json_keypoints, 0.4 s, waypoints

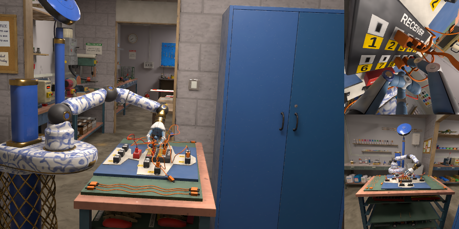R 447 307 96, 14 -69 -71, 23 -67 70, 33, tips 0 29 102, 20 11 146, -20 11 147. Base. Camera 1150 -1338 555, -34 93 -15, 93 35 4
{"arm": {"points": [430.4, 389.9, 180.5, 440.6, 324.8, 76.7, 452.8, 288.8, 114.3], "thumb": [0.0, 28.6, 102.2], "index": [19.7, 11.3, 146.3], "middle": [-20.1, 10.7, 147.0]}, "base": [0.0, 0.0, 0.000]}

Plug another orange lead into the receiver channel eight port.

{"arm": {"points": [430.3, 387.8, 184.6, 441.5, 322.3, 81.4, 453.3, 287.5, 117.7], "index": [16.1, 9.3, 146.8], "middle": [-16.1, 8.8, 146.5]}, "base": [-0.1, 0.0, 0.000]}
